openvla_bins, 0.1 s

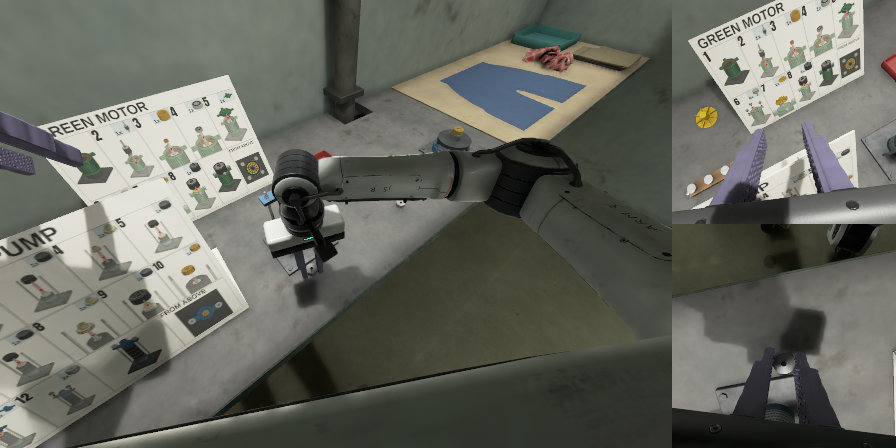R -53 98 531, 0 61 79, -95 26 -20, 24. L -372 -82 311, -17 7 98, 95 -24 19, 43. Base. Camera 528, 0 -61 -79

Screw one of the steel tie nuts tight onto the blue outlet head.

128 117 114 128 128 128 1 128 128 128 128 128 128 86 128 128 128
